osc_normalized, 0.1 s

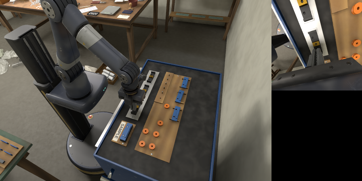R 450 -59 38, 0 0 -100, 100 0 0, 4. Base. Camera 679 -470 678, -30 60 -74, 92 38 -7

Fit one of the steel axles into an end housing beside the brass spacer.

[-0.001, 0.001, -0.015, 0.000, 0.000, 0.000, 1.00, 0.000, 0.000, 0.000]
